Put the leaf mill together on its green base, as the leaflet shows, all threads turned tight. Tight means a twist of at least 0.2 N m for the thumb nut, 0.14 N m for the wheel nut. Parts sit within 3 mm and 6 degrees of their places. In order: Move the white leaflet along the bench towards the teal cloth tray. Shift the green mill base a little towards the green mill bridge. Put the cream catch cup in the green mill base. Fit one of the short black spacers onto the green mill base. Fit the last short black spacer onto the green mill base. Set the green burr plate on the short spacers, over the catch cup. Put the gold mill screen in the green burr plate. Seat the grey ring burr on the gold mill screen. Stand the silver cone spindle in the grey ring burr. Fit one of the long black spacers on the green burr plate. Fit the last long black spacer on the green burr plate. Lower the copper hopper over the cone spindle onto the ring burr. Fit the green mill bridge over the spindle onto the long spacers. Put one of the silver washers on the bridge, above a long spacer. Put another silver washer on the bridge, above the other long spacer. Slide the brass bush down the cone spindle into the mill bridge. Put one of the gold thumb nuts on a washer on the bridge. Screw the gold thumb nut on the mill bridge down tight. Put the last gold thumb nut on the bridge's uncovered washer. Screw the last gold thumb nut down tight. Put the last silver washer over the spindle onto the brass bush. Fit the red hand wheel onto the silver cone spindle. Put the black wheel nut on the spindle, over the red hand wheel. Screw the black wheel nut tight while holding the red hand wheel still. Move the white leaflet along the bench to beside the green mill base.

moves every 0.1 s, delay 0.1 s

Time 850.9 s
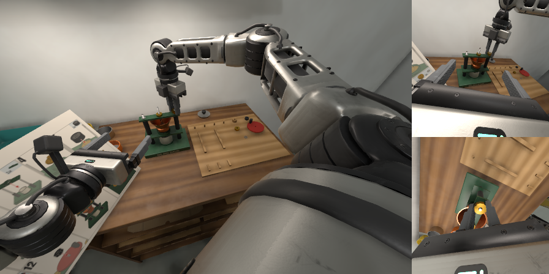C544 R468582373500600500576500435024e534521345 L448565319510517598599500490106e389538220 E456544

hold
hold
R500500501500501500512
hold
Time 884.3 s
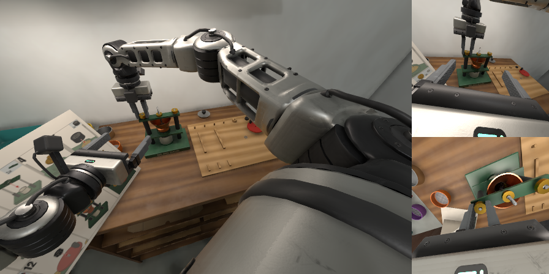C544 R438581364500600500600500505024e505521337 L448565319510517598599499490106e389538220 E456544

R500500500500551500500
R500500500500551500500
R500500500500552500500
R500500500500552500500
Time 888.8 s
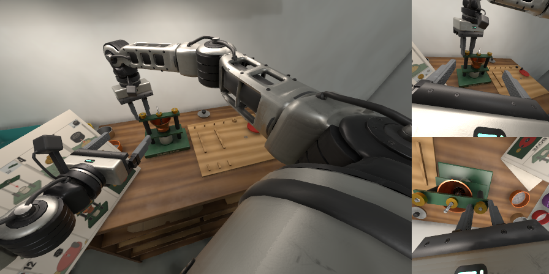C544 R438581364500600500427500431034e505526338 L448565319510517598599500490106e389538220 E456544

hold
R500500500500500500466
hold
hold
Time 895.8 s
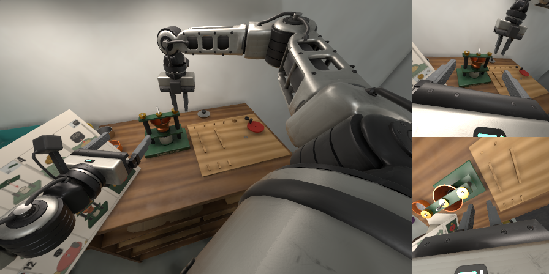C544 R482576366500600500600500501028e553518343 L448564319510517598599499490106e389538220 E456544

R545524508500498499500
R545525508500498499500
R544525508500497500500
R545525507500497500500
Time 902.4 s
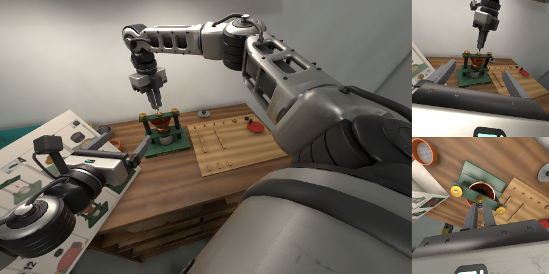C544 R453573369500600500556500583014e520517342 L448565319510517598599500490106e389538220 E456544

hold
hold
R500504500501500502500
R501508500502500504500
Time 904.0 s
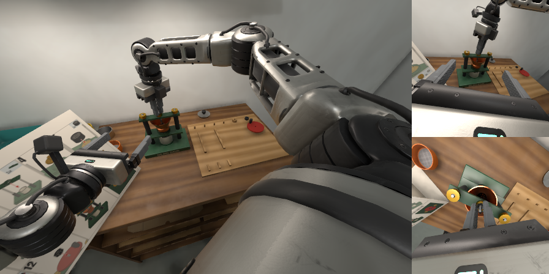C544 R452580369493600505556500583014e524520344 L448565319510517598599500490106e389538220 E456544

R501502500497500495500
R501502499497500495500
R501501499498500496500
R501501500499500498512
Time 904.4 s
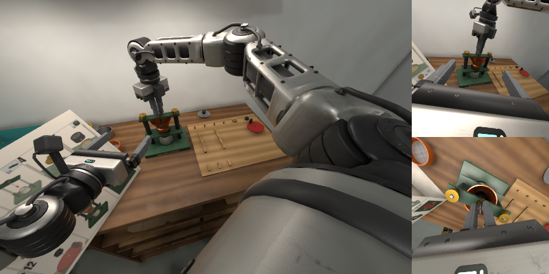C544 R453580369500600500556500583014e520520343 L448565319510517598599500490106e389538220 E456544

hold
R500501500
hold
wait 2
R502491500
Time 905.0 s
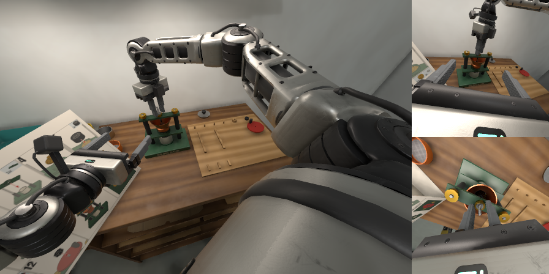C544 R453580369500600500556500583026e520520343 L448565319510517598599500490106e389538220 E456544

R507482501500499500540
R522483505501499501540
R538492509501499502540
R548498511501499502536
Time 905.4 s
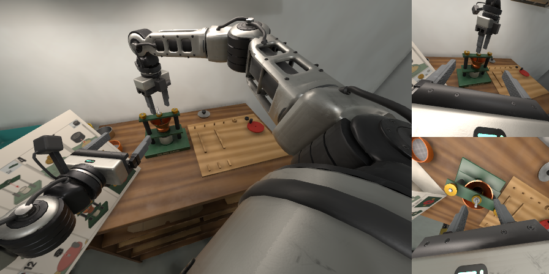C544 R460575370499600501555499583080e530518344 L448565319510517598599499490106e389538220 E456544

R551501511501498502500
R551504511501498502500
R550507511500498501500
R550510511501498501500
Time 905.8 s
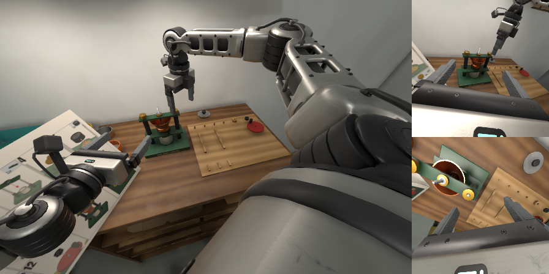C544 R479575375496600503553500585102e547519344 L448565319510517598599500490106e389538220 E456544

R549512510501498501500
R549515510501499502500
R548518511501499502500
R548520511501498501500
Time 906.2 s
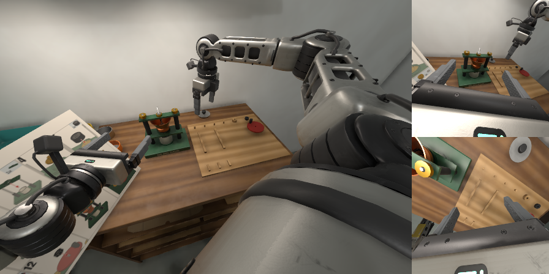C544 R501581379493600504551500586102e566524339 L448565319510517598599499490106e389538220 E456544

R547520510501498501500
R547520510501498502500
R548520510
R548521510501499502500
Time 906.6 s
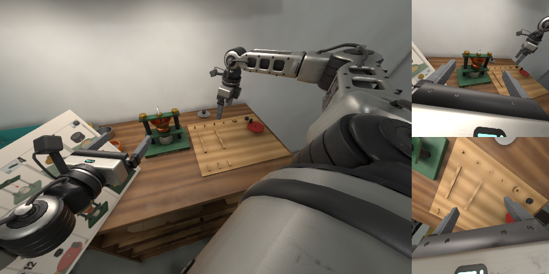C544 R525591385490599505548500588102e583530330 L448565319510517598599500490106e389538220 E456544

R548520511501498502500
R548520511501498502500
R547520510
R547520510501499501500
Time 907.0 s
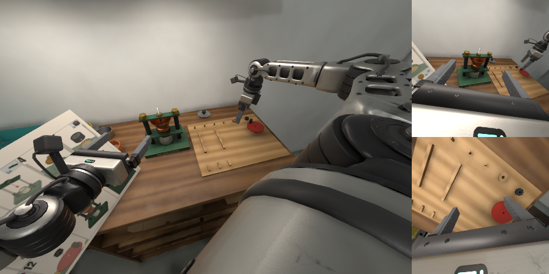C544 R543599389487599506546500589102e589531325 L448565319510517598599500490106e389538220 E456544

R546520510501498502500
R538516508
R527511506501499501500
R513505503
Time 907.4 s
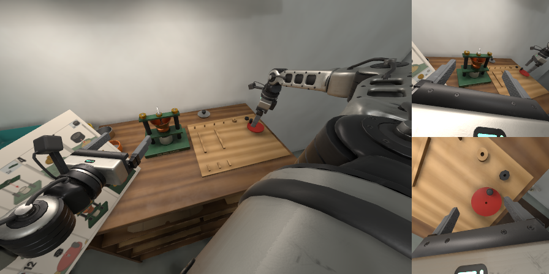C544 R563607393485599507544501590102e591532323 L448565319510517598599500490106e389538220 E456544

R504502501
hold
hold
hold
hold
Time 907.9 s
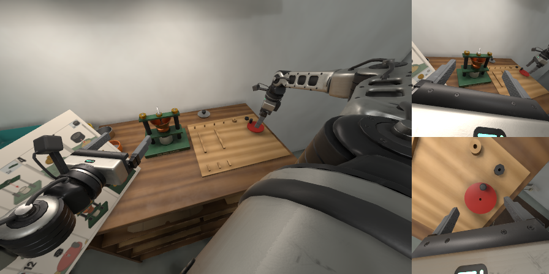C544 R566608393484598507544500590102e591532323 L448565319510517598599500490106e389538220 E456544

hold
R499500500
hold
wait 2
R500504500
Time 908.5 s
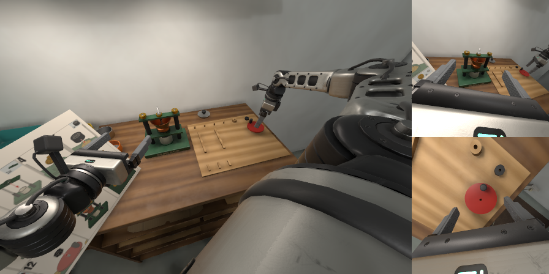C544 R566608394484598507544500590102e591532323 L448565319510517598599500490106e389538220 E456544

R499509500
R498516501
R498520502
R498519501
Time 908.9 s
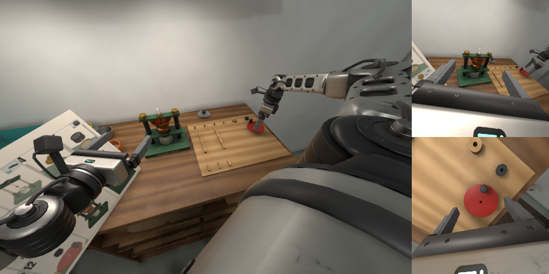C544 R565614394484598507544500590102e590532324 L448565319510517598599500490106e389538220 E456544

R498515501
R498510501
R499506500
R499503500
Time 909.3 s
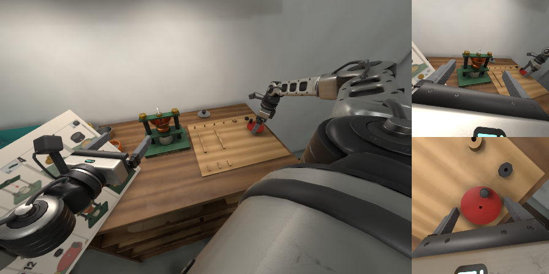C544 R565620394484598507544500590102e587533327 L448565319510517598599500490106e389538220 E456544

R500501500
hold
R500500500500500500460
R500500500500500500460
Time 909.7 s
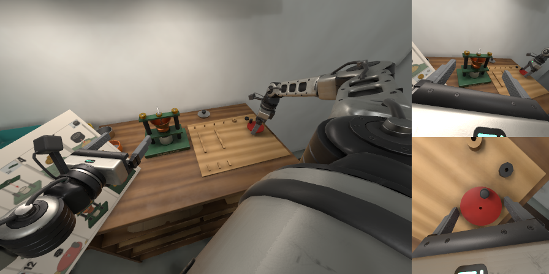C544 R565620394484598507544500590101e587533327 L448565319510517598599500490106e389538220 E456544

R500500500500500500460
R500500500500500500490
R500498500500500500490
R499490500501500500490
R496482500501502500500
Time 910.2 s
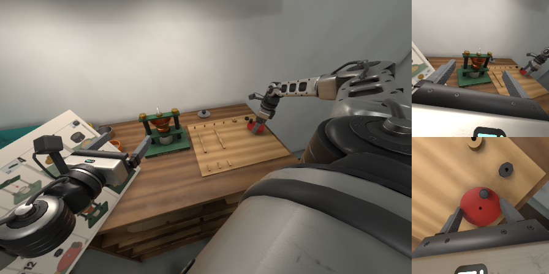C544 R565619394484599507544500590081e587533327 L448565319510517598599500490106e389538220 E456544

R487478497500506500500
R476477494499511500500
R469477492500515500500
R465479491500517500500
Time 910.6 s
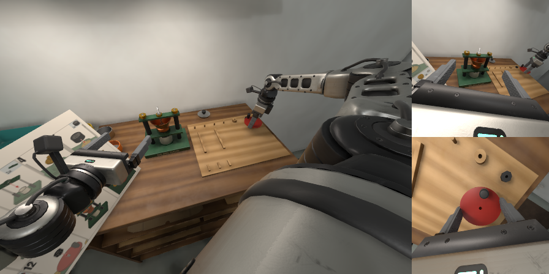C544 R557610392486598509554500584081e590532324 L448565319510517598599500490106e389538220 E456544

R463480490500517500500
R463481490500517500500
R463480490499518500500
R463480491499518501500
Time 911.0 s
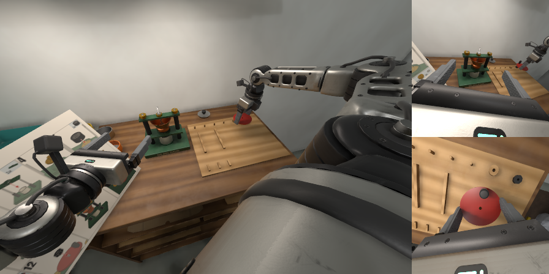C544 R539600387489599513577499564081e589531325 L448565319510517598599500490106e389538220 E456544

R463480491500517501500
R464480490500517500500
R464480490500518500500
R463480490500518500500
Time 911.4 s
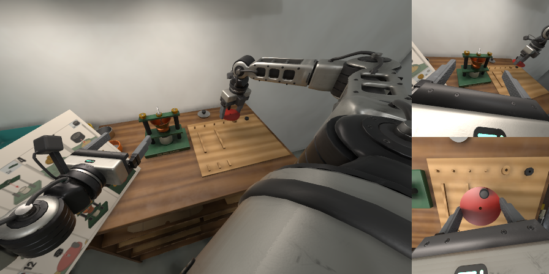C544 R523591383493598516591500542081e583530330 L448565319510517598599500490106e389538220 E456544

R463481490500518500500e477492516 Le500501500
R463480490500517500500
R464479491500517500500
R464481490499518500500
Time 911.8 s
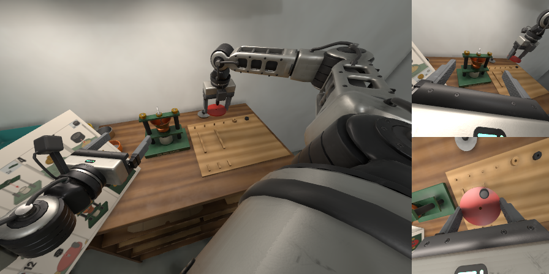C544 R509583379497598518598499520081e575528335 L448565319510517598599500490106e389538220 E456544

R463481490500518501500
R463480490500517501500
R464480490500517500500
R464483490500517500500
